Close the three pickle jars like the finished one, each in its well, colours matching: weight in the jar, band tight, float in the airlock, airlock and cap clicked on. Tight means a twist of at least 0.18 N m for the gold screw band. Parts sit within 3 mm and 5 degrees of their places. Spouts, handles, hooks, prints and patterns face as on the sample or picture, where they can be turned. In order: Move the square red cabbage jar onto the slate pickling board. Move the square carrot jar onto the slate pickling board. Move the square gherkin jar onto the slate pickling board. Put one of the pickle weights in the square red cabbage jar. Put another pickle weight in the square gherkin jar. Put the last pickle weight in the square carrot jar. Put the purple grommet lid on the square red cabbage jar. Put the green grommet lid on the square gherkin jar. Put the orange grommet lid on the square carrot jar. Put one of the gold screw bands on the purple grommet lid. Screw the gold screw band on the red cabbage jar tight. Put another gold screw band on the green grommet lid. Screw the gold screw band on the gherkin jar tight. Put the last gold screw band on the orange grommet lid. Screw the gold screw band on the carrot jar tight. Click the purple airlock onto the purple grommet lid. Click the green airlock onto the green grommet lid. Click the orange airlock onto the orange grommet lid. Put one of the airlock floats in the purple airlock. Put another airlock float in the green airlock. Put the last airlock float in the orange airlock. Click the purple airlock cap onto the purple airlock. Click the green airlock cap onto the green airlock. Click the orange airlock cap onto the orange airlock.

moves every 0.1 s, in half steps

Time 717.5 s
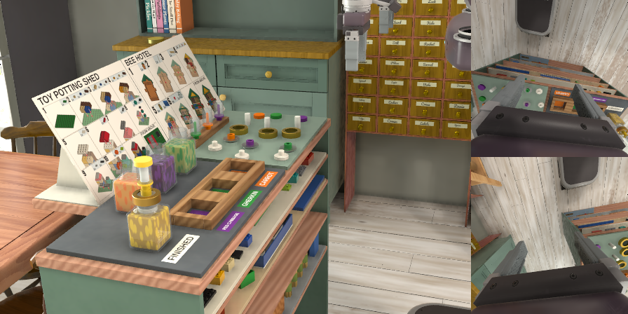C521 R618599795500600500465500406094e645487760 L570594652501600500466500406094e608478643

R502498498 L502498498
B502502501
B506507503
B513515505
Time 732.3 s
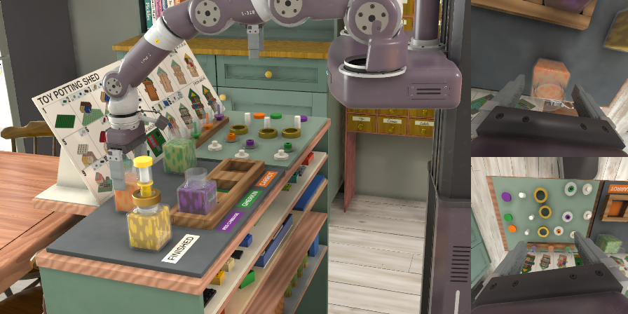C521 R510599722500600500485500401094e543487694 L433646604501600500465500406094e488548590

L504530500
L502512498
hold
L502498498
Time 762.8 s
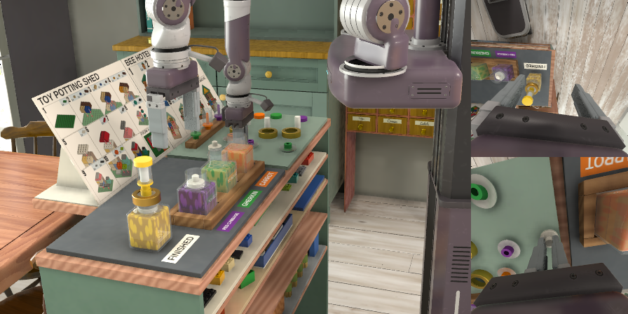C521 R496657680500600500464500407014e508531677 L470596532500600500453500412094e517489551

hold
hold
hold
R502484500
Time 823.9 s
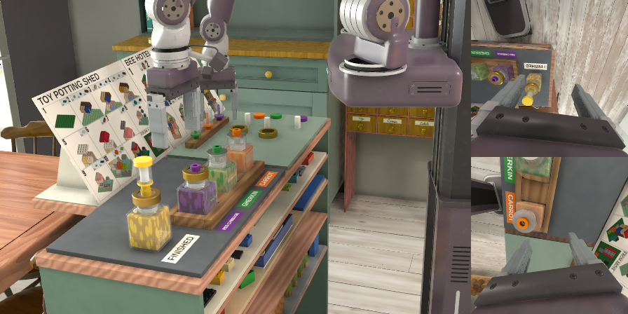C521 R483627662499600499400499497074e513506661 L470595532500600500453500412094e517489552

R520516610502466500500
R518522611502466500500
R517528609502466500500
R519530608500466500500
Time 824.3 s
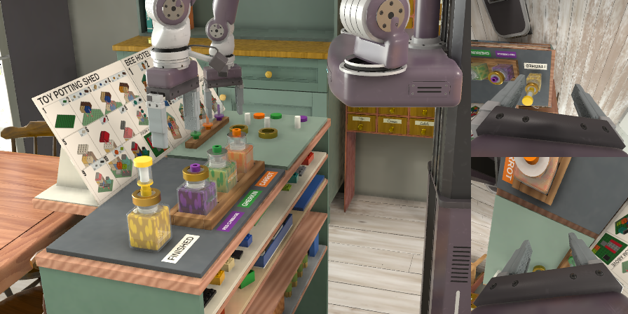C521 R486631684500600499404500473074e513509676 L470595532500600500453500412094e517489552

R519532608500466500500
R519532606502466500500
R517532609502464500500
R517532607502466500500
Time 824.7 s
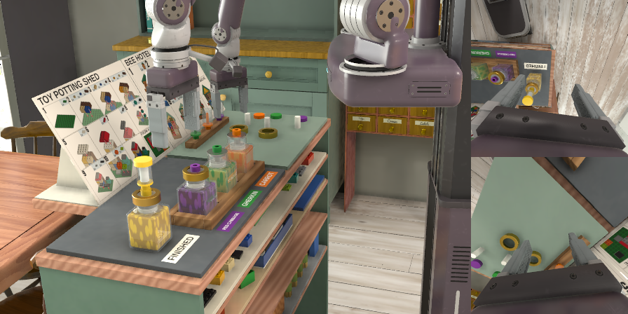C521 R490638706500600499413500450074e515516692 L470595533500600500453500412094e517489552

R517534609502466502500
R517534607502466502500
R517532605502466500500
R516534597502466500500
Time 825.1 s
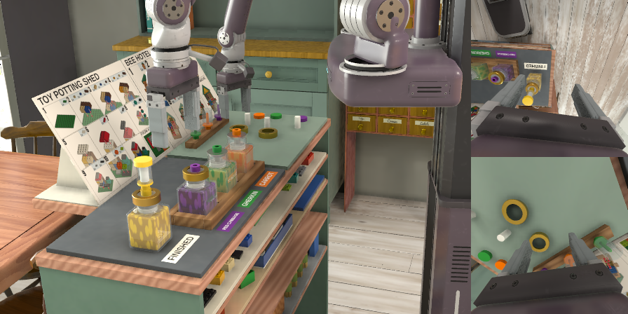C521 R493645728500600499427500431074e518525707 L470595533500600500453500412094e517489552

R513536575502466502500
R510532549502468502500
R505520524502478500500
hold
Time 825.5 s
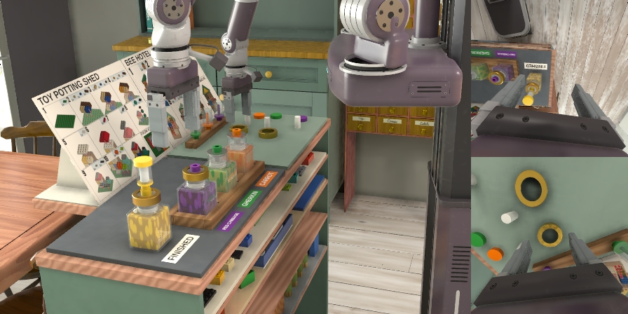C521 R495651737500600500441500419074e521533714 L470595533500600500453500412094e517489552

hold
hold
hold
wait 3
R500498498
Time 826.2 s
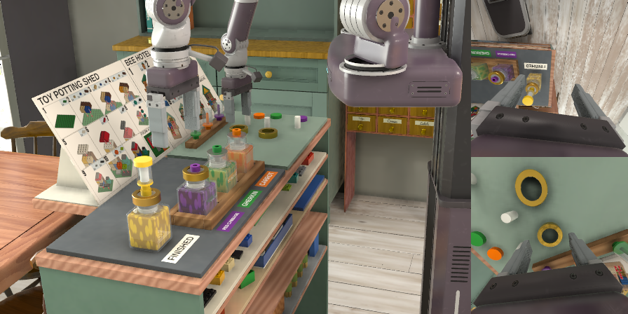C521 R495651736500600500441500419074e521533713 L470595533500600500453500412094e517489552

hold
hold
hold
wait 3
R504520500
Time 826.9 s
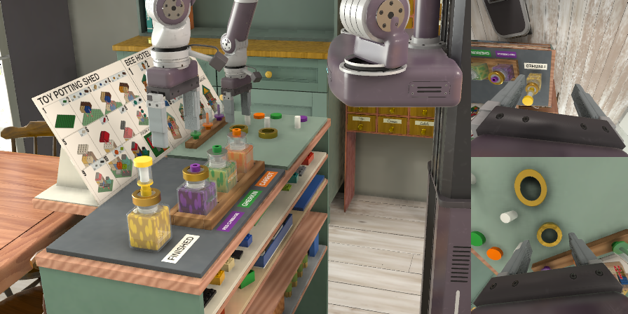C521 R495651736500600500441500419074e521533713 L470595533500600500453500412094e517489552

R504540500
R502546500
R500538500500500502500
R502524500
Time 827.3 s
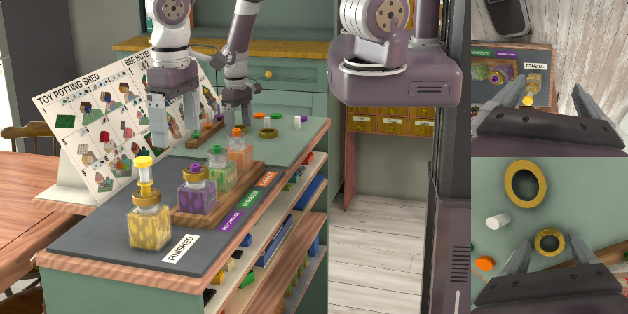C521 R495660736500600500441500419074e520541714 L470595533500600500453500412094e517489552

R502510500
hold
hold
R502498500500500500470
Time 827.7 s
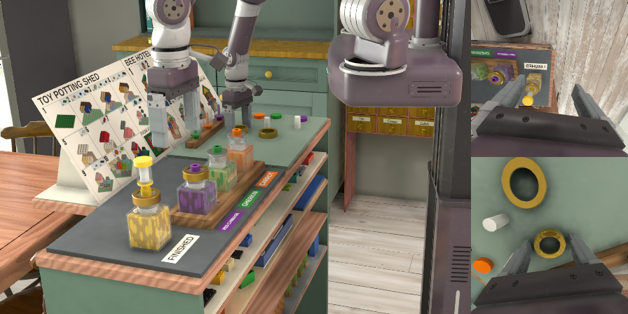C521 R495661736500600500441500419074e520542714 L470595533500600500453500412094e517489552

hold
hold
hold
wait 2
R502484500
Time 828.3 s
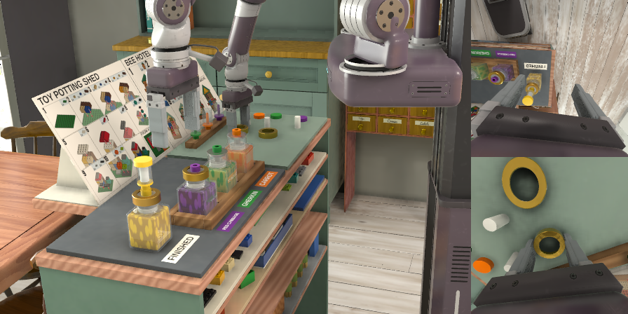C521 R495661736500600500441500419056e520542714 L470595533500600500453500412094e517489552

R501466494
R498450468500490502500
R496444436502480502500
R493446414502476502500
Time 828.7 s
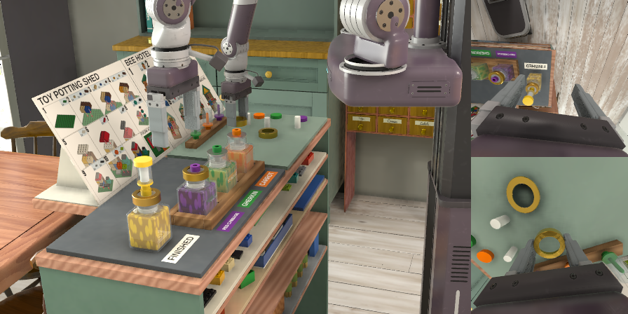C521 R494651728498600501449500414056e519532710 L470595533500600500453500412094e517489552

R494450402500476502500
R492456400500476502500
R492456400500476502500
R492458402500476502500
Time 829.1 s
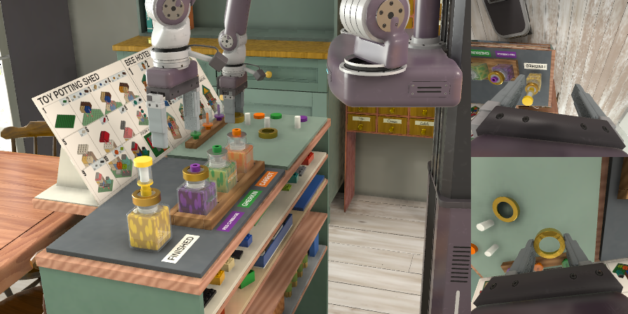C521 R492642708497600502464501407056e516520697 L470595533500600500453500412094e517489552

R492456400499474504500
R494458400499474504500
R491456398500476502500
R491458398500476502500
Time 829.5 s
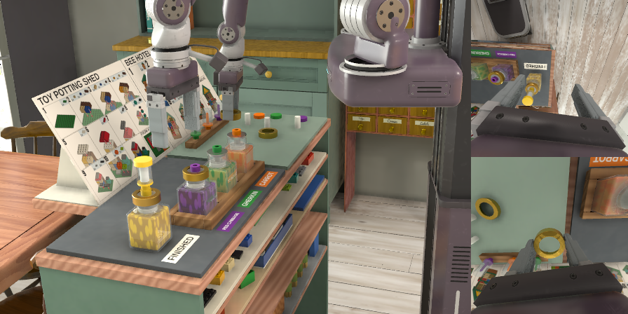C521 R490633687494600502481501402056e515511682 L470595533500600500453500412094e517489552

R491458398498476502500
R491460396499474504500
R491466396499474504500
R491476394498476502500
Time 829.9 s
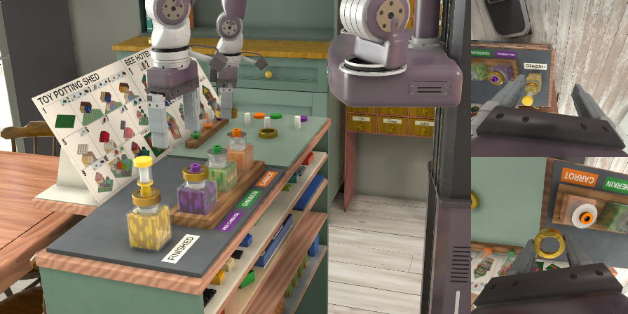C521 R487625666491600501499501400056e517504666 L470595532500600500453500412094e517489552

R491484392496476502500
R490492390496474502500
R490496390497474504500
R490500390497476504500
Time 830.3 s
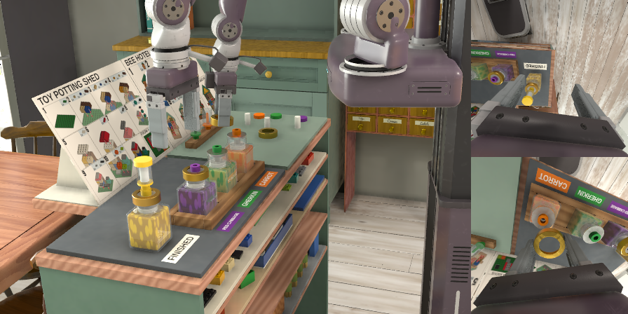C521 R485624643489599498517500401056e518503652 L470596532500600500453500412094e517489552

R491500392496476502500
R491504394496476502500
R492510402497474504500
R495522430499474504500
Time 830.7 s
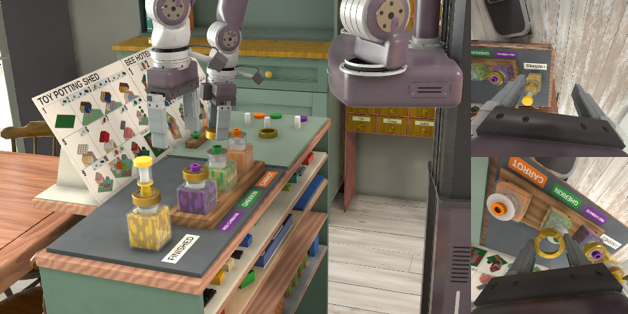C521 R483626623487599495534500406056e519506639 L470596532500600500453500412094e517489552

R497528462499478504500
R500520486498486502500
R502506498
hold
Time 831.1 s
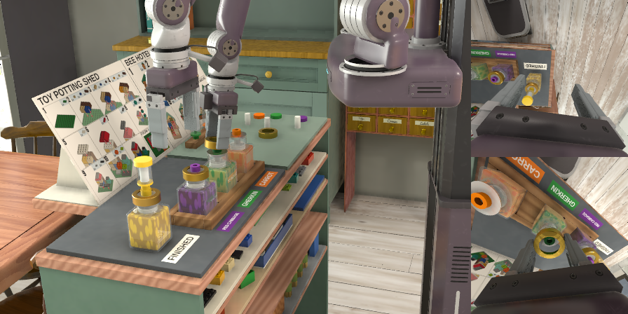C521 R482629619487599494542500409056e518510636 L470595533500600500453500412094e517489552

hold
hold
hold
hold
hold
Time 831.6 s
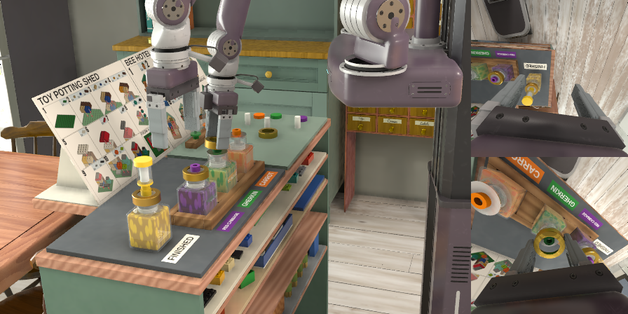C521 R482629619487599494542500409056e518510636 L470596532500600500453500412094e517489552

hold
hold
hold
hold
R502498504
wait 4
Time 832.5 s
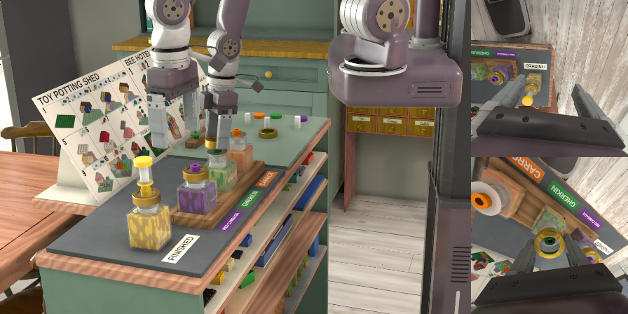C521 R482629619487599494542500409056e518510636 L470596532500600500453500412094e517489552

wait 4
R504508501
R506516501
R504516501500500502500
R502510502
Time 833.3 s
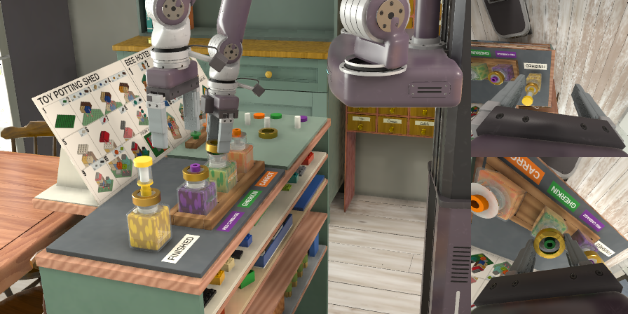C521 R483631619487599494542500409056e518512635 L470596532500600500453500412094e517489552

R498506500
R496504499
R496504497502500498500
R498506498503500494500
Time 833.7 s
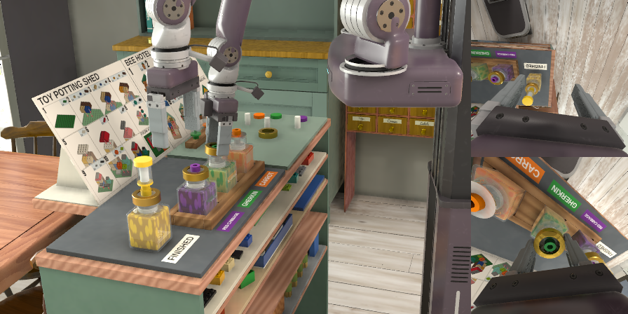C521 R482633619487599495542500409056e517514634 L470595532500600500453500412094e517489552

R500508500506500485500
R504510503509500479500
R502506502506500485500
R504502501
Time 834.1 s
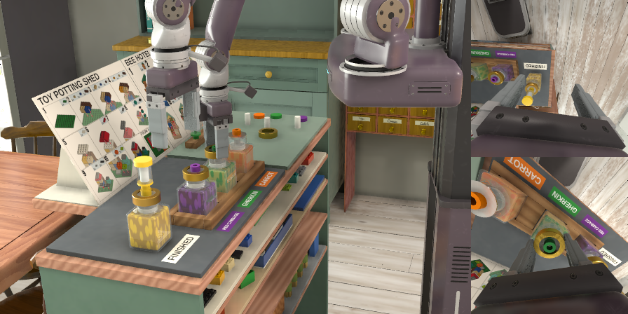C521 R482635619498600499542500409056e515517634 L470596532500600500453500412094e517489552

hold
hold
hold
R504504501500546498500
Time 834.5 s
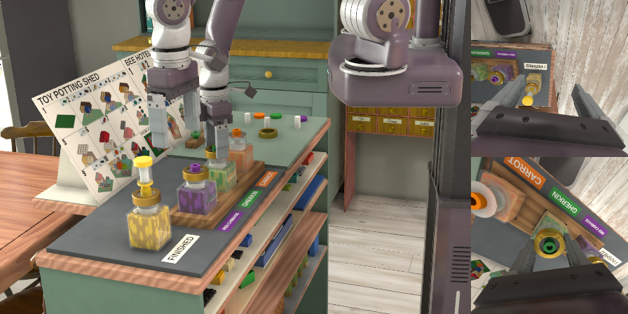C521 R482635619499600500542500409056e515517634 L470595532500600500453500412094e517489552

R504504501500592498500
R504504501500614498500
R504504501500618498500
R502504502500616498500
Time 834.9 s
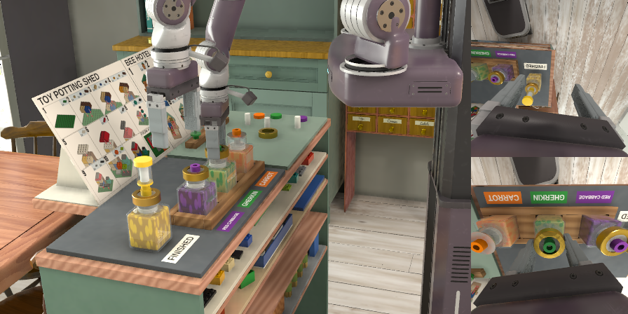C521 R482635619499600500471500404056e515517633 L470595532500600500453500412094e517490552

R502504502500618498500
R504504501498618498500
R504504501498618500500
R502502502500616500500
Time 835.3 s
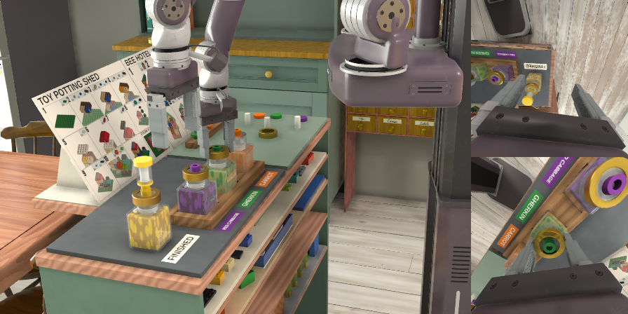C521 R482635619499600500414499448056e515518634 L470595532500600500453500412094e517490552

R502502502500618500500
R502502502498616500500
R502502502498616500500
R502502500500618500500
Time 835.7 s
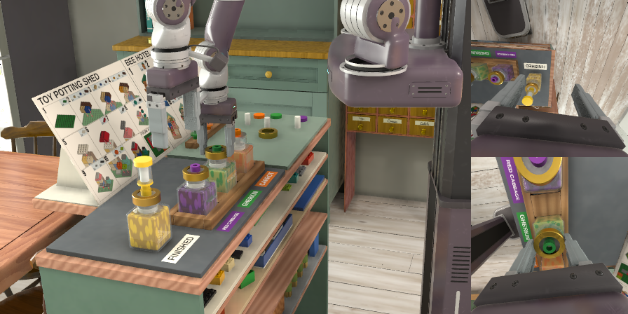C521 R482635619500600500408500538056e514518634 L470595532500600500453500412094e517489552

R502502502500610500512
R502502502500570502500
R502502502500528502500
R502500500500506500500
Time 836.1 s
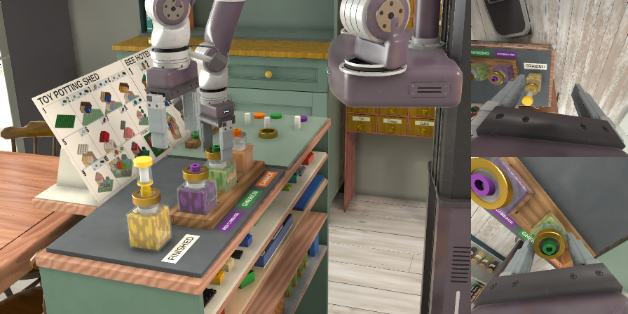C521 R482636619499600500440499580068e514518633 L470596532500600500453500412094e517489552

R504498501498492500500
R504498501498454500500
R502498502500412500500
R502498502500390500500
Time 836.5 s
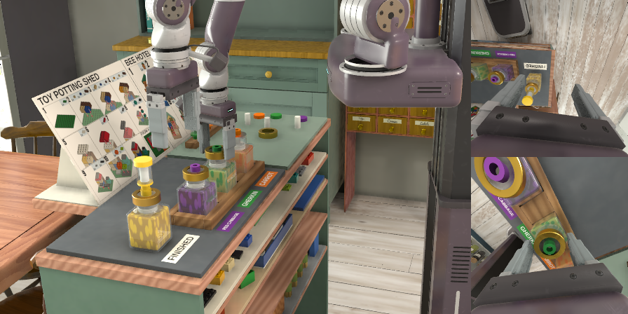C521 R482636619500600500418500557068e514518634 L470595532500600500453500412094e517489552

R502498502500384500500
R502498502500382500500
R502498502500384500500
R502498502500384500500
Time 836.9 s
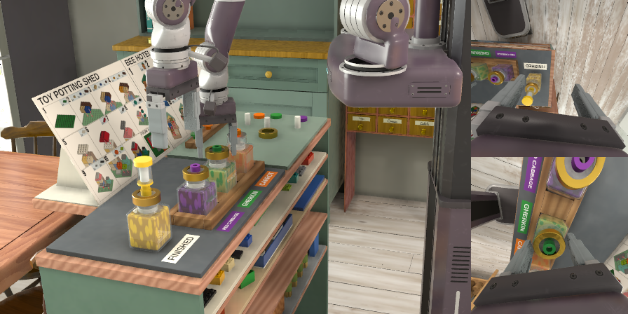C521 R482636619499600500401499488068e515518634 L470596532500600500453500412094e517489552

R502498502500384498500
R502498502500384498500
R502498502500384500500
R502498502498384500500
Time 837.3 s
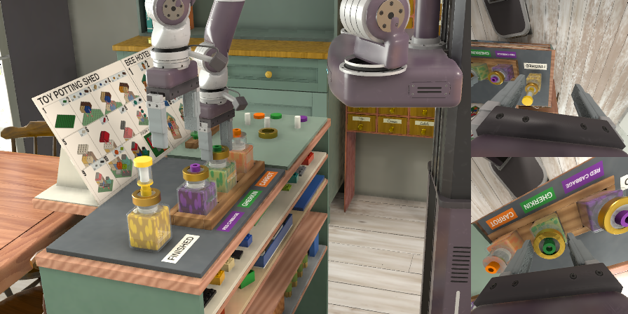C521 R482636619500600500452500412068e515518634 L470595532500600500453500412094e517489552

R502498502500384500500
R502498502500386500500
R502498502500384500500
R502498502500384500500
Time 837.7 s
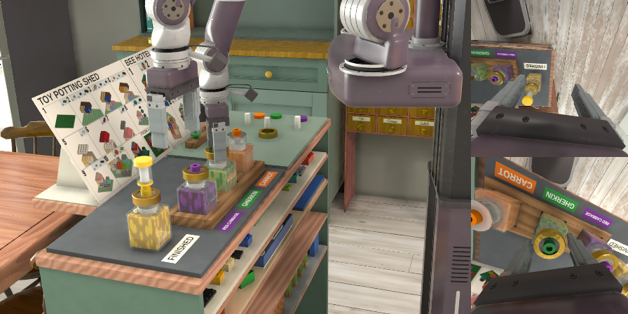C521 R482636619499600500533500405068e515518634 L470595532500600500453500412094e517489552

R502498502500384500500
R502498502500384500500
R502498502500384500500
R502498502500384500500
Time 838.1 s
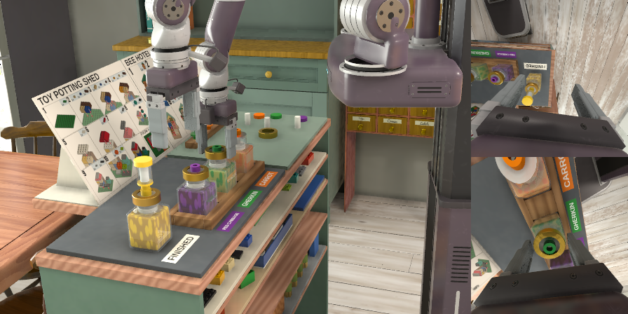C521 R482635619499600500592501460068e515518634 L470596532500600500453500412094e517489552

R502498502500382500500
R502498502500384500500
R502498502500384500500
R502498502500386500500
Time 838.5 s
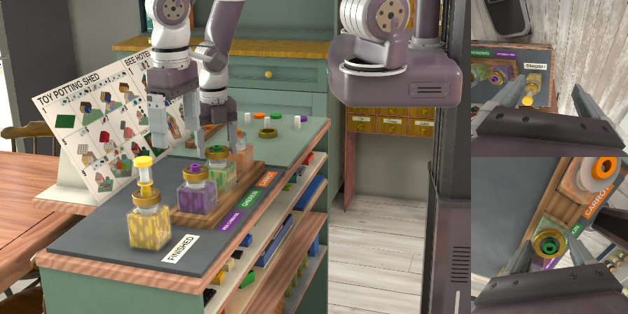C521 R482635619500600500591500542068e515518634 L470596532500600500453500412094e517489552

R502498502500384500500
R502498502500384500500
R502498502500390500500
R502498502500432500500
